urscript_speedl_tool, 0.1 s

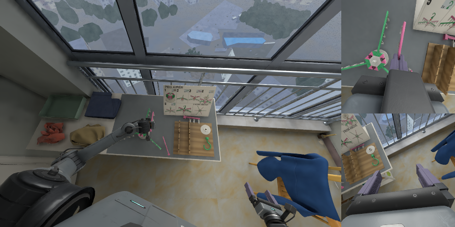R 451 700 -135, 21 73 64, 94 3 -35, 94. L -147 819 267, 4 91 40, 100 0 -10, 5. Base. Head 22 67. Camera 1007, 0 92 39, 100 0 0

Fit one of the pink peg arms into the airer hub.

speedl(in_tool([0.000, 0.000, 0.000, 0.00, 0.00, 0.00]), a=5) # right
rq_move(0) # right
speedl(in_tool([0.018, -0.115, 0.009, 0.28, -0.02, -0.64]), a=5) # left
rq_move(255) # left
set_base([0.000, 0.000, 0.00])
set_head([0.00, 0.00])
